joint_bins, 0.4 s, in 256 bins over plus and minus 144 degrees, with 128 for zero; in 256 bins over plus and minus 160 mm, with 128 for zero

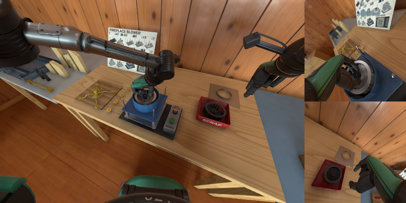R joints 108 82 -86 131 -117 94 -100, 441 -324 228, 0 0 -100, 82 -57 0, 20, tips 15 23 125, 15 71 126, 6 43 74, -10 40 66, -21 39 60. L joints 118 18 -114 104 80 -97 138, 481 65 140, 1 0 -100, -56 -83 0, 21, tips 15 -27 124, 24 -63 125, 6 -64 125, -10 -40 66, -21 -39 60. Torso joints 235. Base. Head 4 41. Camera 141 5 484, 66 5 -75, 7 -100 -1

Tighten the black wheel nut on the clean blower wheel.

128 128 128 128 128 128 128 52 128 128 128 128 128 128 128 128 128 128 128 128 128 128 128 132 142 124 142 113 151 95 5 129 114 123 126 135 126 127 135 125 128 128 125 129 127 124 127 128 128 128 128 128
